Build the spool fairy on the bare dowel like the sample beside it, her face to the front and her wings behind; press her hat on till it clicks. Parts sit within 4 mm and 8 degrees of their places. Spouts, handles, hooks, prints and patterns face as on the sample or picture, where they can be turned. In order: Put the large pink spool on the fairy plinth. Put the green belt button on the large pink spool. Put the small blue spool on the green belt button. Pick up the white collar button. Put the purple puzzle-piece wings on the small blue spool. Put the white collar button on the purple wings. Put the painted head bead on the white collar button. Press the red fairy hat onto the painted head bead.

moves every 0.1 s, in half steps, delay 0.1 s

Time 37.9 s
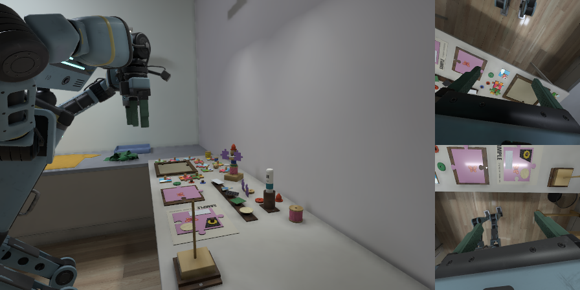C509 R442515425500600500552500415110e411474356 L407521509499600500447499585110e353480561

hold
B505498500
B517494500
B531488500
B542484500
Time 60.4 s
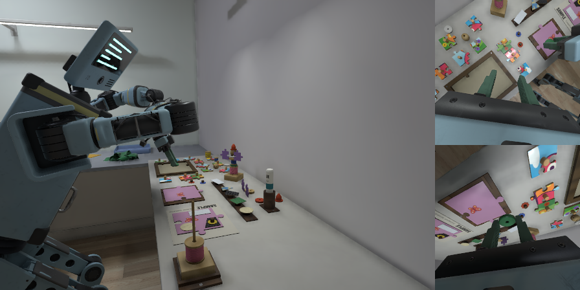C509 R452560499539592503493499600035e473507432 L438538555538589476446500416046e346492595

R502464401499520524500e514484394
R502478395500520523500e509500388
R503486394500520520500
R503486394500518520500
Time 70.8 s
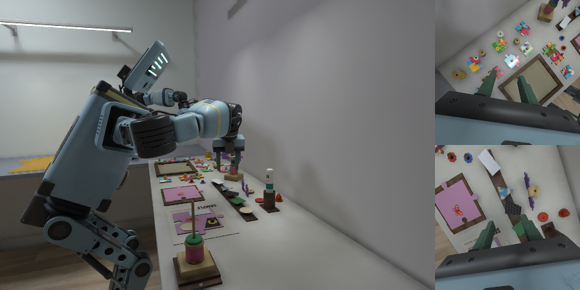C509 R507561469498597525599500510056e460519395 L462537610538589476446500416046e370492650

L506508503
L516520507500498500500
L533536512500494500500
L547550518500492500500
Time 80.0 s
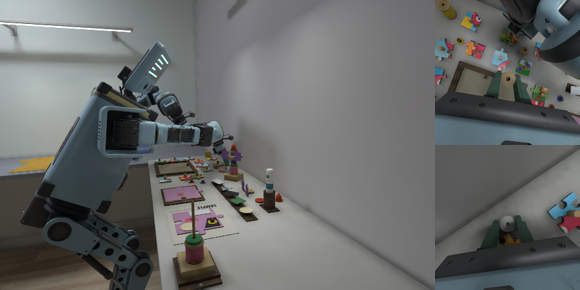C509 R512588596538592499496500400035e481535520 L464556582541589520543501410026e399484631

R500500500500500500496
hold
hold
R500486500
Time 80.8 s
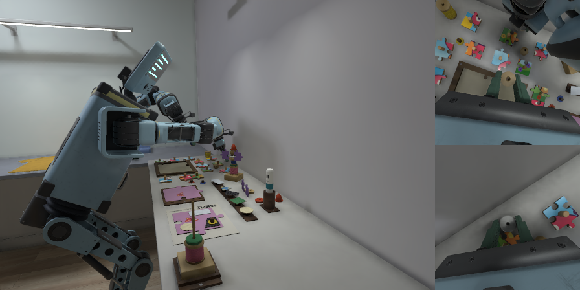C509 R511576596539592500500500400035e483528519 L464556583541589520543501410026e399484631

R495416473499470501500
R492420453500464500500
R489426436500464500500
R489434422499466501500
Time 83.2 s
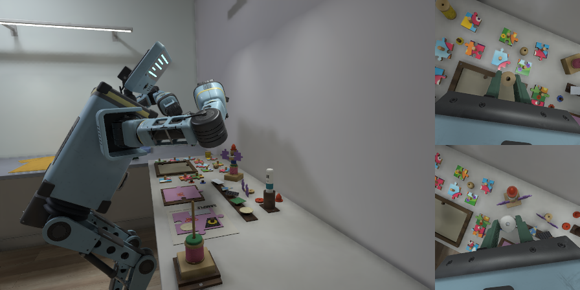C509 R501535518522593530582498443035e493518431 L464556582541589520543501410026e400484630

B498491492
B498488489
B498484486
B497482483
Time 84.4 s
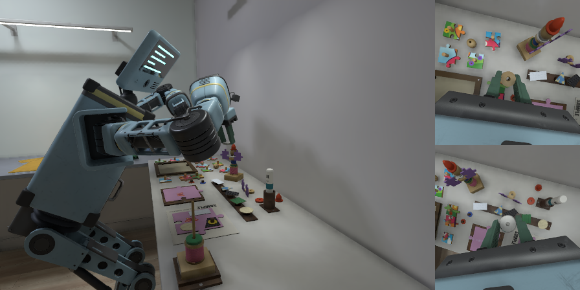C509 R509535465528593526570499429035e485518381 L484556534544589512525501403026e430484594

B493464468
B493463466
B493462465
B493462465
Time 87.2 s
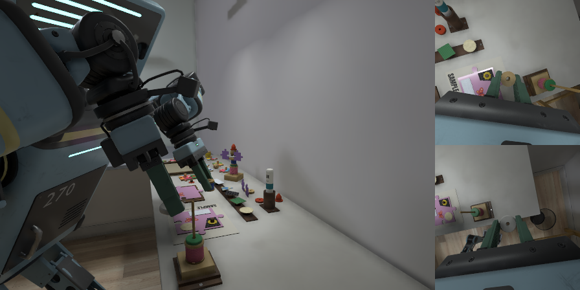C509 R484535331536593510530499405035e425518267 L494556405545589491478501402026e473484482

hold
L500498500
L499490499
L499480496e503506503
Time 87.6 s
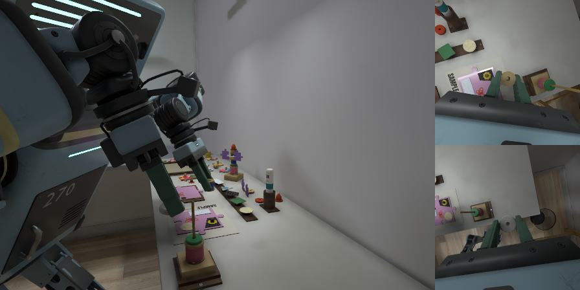C509 R484535331536593510530499405035e425518267 L494555404545589491478501402026e473484482

L494466480500504500500e507510493
L485458461500508500500
L475462439500512500500
L469472423500514500500
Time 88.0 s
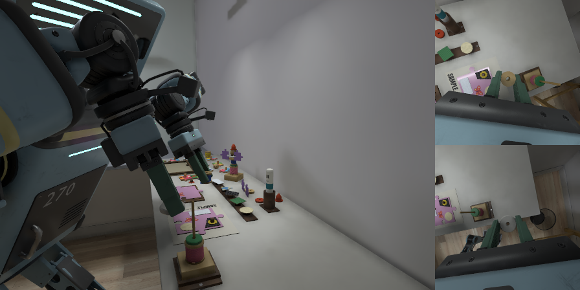C509 R484535331536593510530498405035e425518267 L491547396544589489473501404026e474483477

L466484414500512500500
L468492416500512500500
L469496423500510500500
L475500437500508500500e491496441
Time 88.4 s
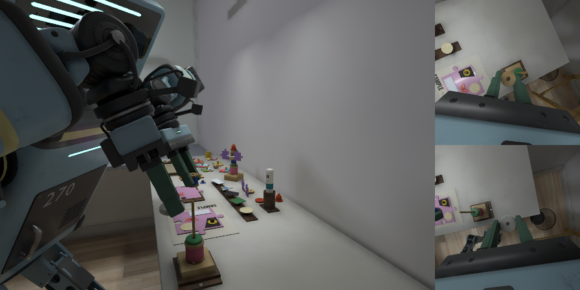C509 R484535331536593510530498405035e425518267 L485545378543589485465502406026e474482460

L483502455499506501500
L488500472
L494500489500502500500
hold
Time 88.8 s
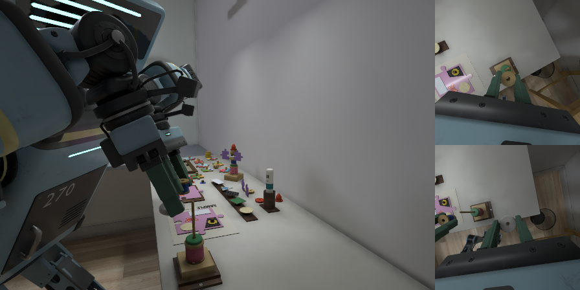C509 R484535331536593510530499405035e425518267 L482545371542589484462501408026e472482453

hold
hold
hold
hold
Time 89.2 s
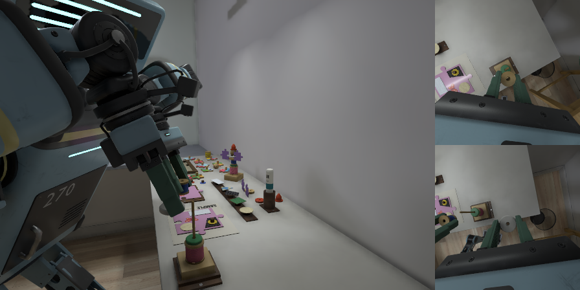C509 R484535331536593510530499405035e425518267 L482545371542589484462502408026e472482454

hold
L513502496
L524506490499500501500
L525512491
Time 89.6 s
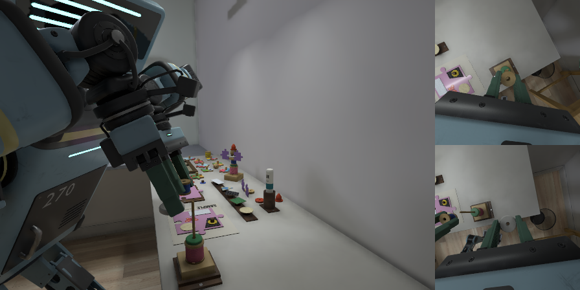C509 R484535331536593510530499405035e425518267 L485545370542589484462501408026e473483453

L521514493499500499500
L513516496
L504520499
L500532500
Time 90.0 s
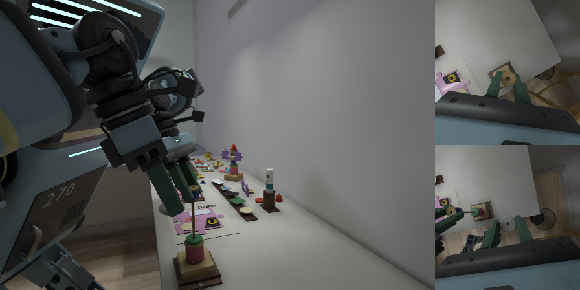C509 R484535331536593510530499405035e425518267 L488549369542589483462501408026e474486453

L500544500
L500558500
L500566500
L500560500e507522487
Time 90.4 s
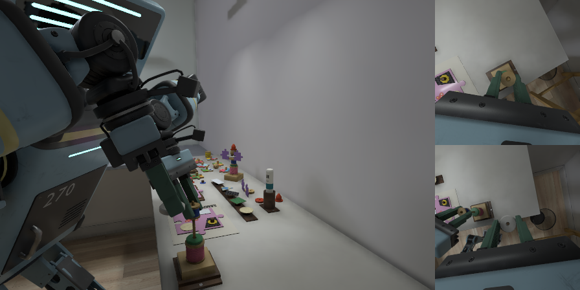C509 R484535331536593510530499405035e425518267 L488561369542589483462501408026e477492451

L499546499
L497530500
L499520501
hold
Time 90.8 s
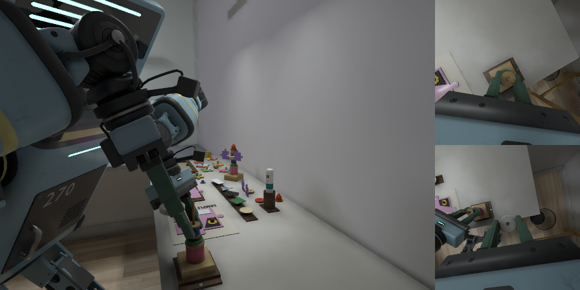C509 R484535331536593510530499405035e425518267 L487569369542589483462501408026e478495449

hold
hold
hold
L500500500500500500513
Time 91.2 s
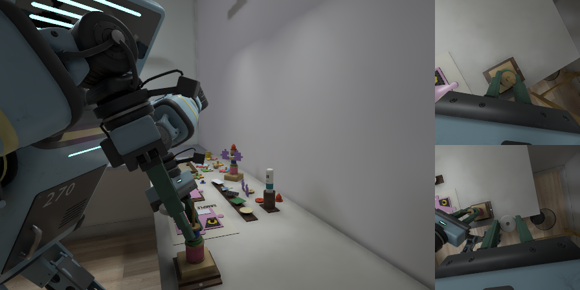C509 R484535331536593510530499405035e425518267 L487569369542589483462501408026e478495449

hold
hold
hold
L500498500
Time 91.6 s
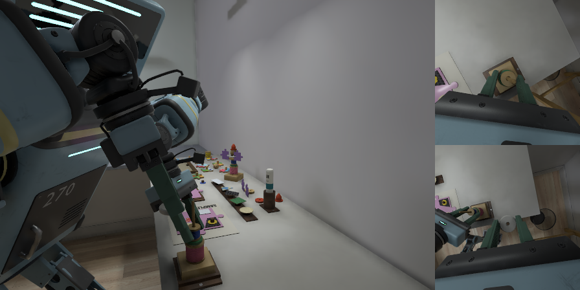C509 R484535331536593510530499405035e425518267 L487569369542589483462501408039e478495449

L497488503
L490474507
L483450517
L479432530
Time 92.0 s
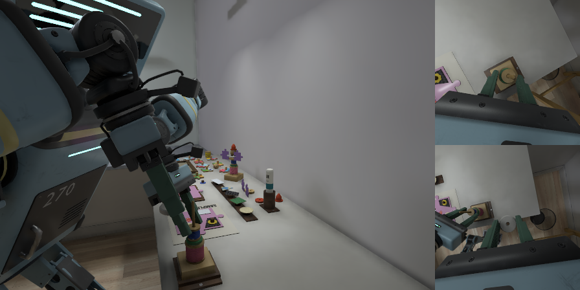C509 R484535331536593510530499405035e425518267 L485563371542589483462501408039e477491452

L485426552500498500500
L497434572503494503500e488458575
L514456589503488506500e491474584
L528480597503484508500e495492591
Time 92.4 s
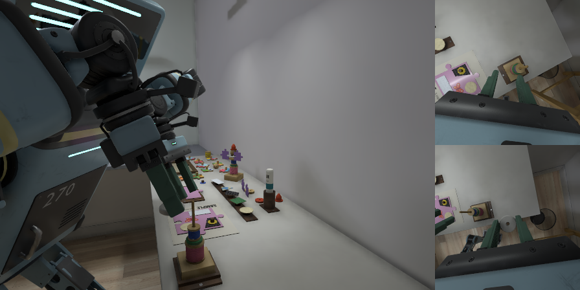C509 R484535331536593510530499405035e425518267 L484549386542590486466501406039e474483467

L538500599503484508500e497506592
L545512597503484508500e497516589
L546518596503486508500e495526585
L546524593504486507500e491524581
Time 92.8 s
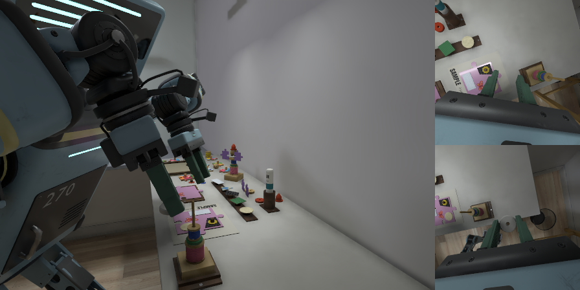C509 R484535331536593510530499405035e425518267 L493551407537593492477500403039e473487487

L548526591503486506500
L549524590501488507500
L549526593501488507500
L549524593501486507500e477526564
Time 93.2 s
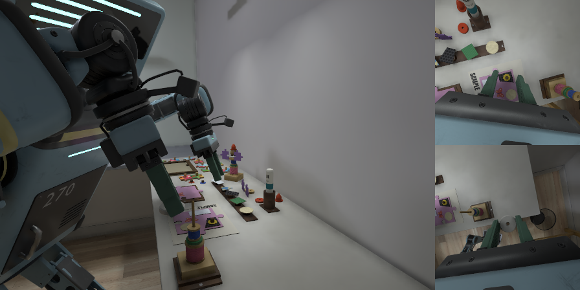C509 R484535331536593510530499405035e425518267 L503557428532595496487500401039e470494504

L549524593501486507500e474524561
L548524591501486507500e475526554
L546524590501486507500e476526547
L548526591501488507500e478528543
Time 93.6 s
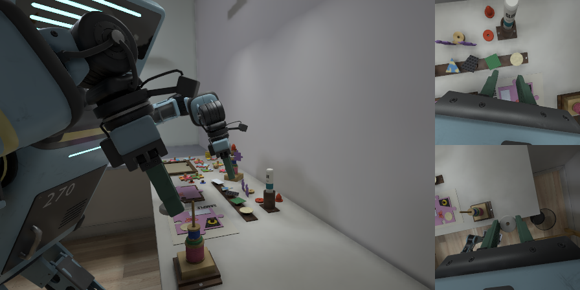C509 R484535331536593510530499405035e425518267 L513562448527596499497500400039e464500516

L548524591501488504500e479524536
L548524591501488504500
L548526591500490506500
L548528589500490506500
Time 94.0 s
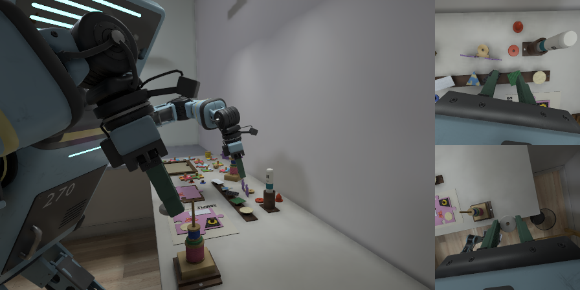C509 R484535331536593510530499405035e425518267 L523568469522598501506500400039e459505524

L545530583500488506500
L538532573500488506515e496512507
L523528548501490504500
L512520525500490503500
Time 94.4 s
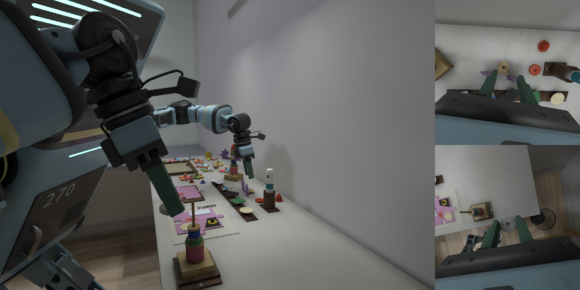C509 R484535331536593510530499405035e425518267 L531575484518598503514501401054e459509525

L504512510500494503500
hold
hold
hold
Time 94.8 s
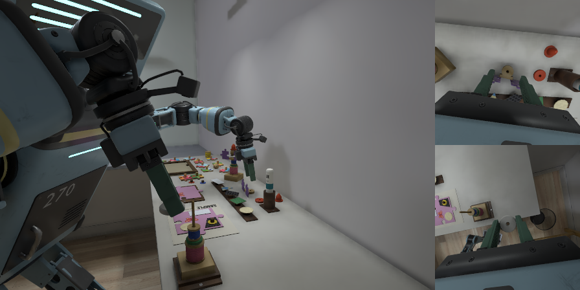C509 R484535331536593510530499405035e425518267 L531576486516599503517501401054e459510525

hold
L501508499
L500518497500502500495
L500534497500504500500
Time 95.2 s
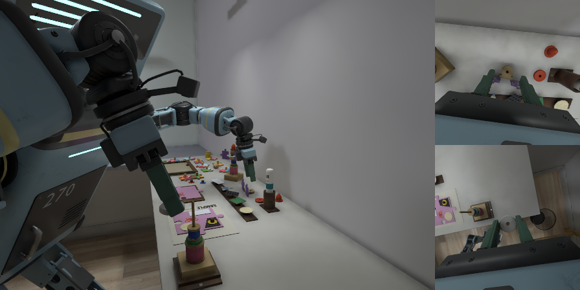C509 R484535331536593510530499405035e425518267 L531578485516599503516501401049e459510525

L500544497500504500497
L500544497
L500538497499502499500
L501528499
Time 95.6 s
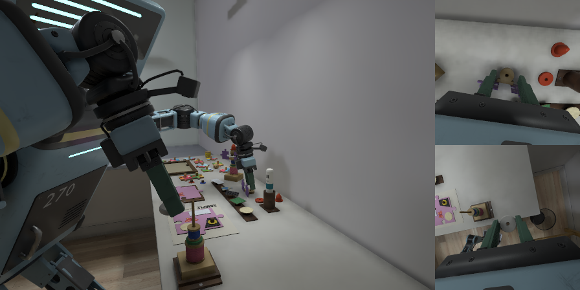C509 R484535331536593510530499405035e425518267 L531587485516599503514501401046e461514525

L501518499500502500500
L500512500
L500506500500500500497
L500500500500500500497
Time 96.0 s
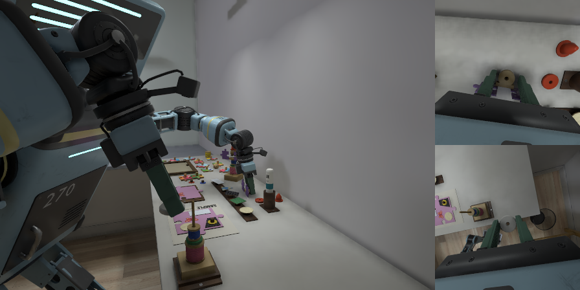C509 R484535331536593510530499405035e425518267 L531590485516599503513501401044e461515524

hold
L500500500500500500487
L500500500
hold
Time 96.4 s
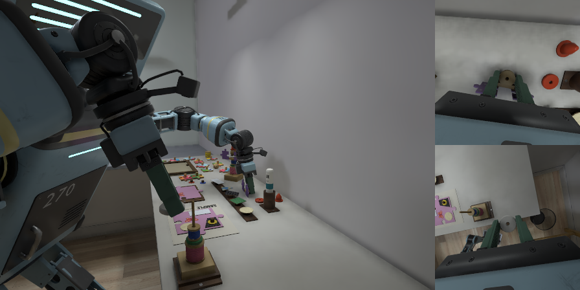C509 R484535331536593510530499405035e425518267 L531590485516599503513501401033e461515524

hold
L500500500500500500496
hold
hold
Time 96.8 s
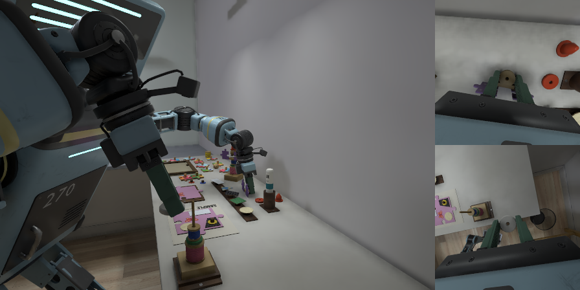C509 R484535331536593510530499405035e425518267 L531590485516599503513501401033e461515524

L500488500
L500474500500502500500
L499470499500510500500
L499476496500518500500
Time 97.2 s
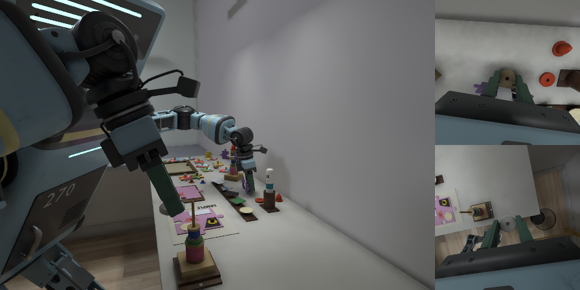C509 R484535331536593510530499405035e425518267 L531586485516599502510501400033e460514525

L499478493500526500500
L496478487500532500500e496486501
L493478479500536500500
L490476473500538500500
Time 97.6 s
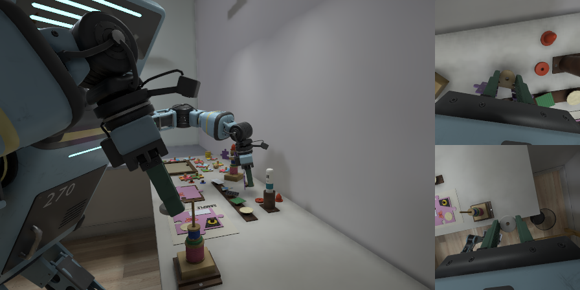C509 R484535331536593510530499405035e425518267 L530581482517599498486500401033e459512525

L488476469500536500500
L487476462500536500500
L484478454500536500500
L481476448500536500500
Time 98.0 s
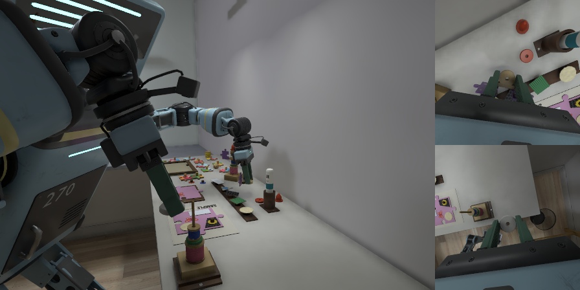C509 R484535331536593510530499405035e425518267 L527576473516599493459500409033e460510524

L480474444499536501500
L477474438499536501500
L475474431500536500500e518480473
L472474428500536500500
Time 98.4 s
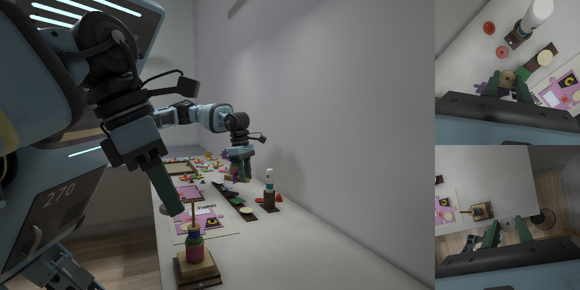C509 R484535331536593510530498405035e425518267 L523570459513599489435500424033e463507520

L475478434500534500500
L478482442500534500500
L480484446500534500500
L480482449499536501500
